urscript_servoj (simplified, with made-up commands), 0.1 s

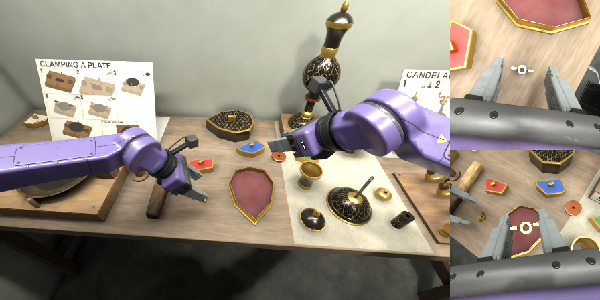R joints 114 64 88 129 70 69 11, 483 -111 225, 54 45 -70, 64 -77 0, 39. L joints 118 57 61 124 91 53 -26, 449 93 77, 18 -51 -84, -95 -33 0, 60. Torso joints 635. Base. Head 3 46. Camera 131 4 552, 70 3 -72, 5 -100 0
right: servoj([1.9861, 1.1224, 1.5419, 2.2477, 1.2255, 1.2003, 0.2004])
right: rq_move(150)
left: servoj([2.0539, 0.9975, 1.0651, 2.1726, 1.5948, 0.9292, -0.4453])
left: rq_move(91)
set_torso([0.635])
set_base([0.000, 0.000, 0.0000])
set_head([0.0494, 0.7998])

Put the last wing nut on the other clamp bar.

right: rq_move(173)
left: servoj([2.0478, 0.9952, 1.0636, 2.1719, 1.5930, 0.9210, -0.4482])
set_base([0.000, 0.000, 0.0002])
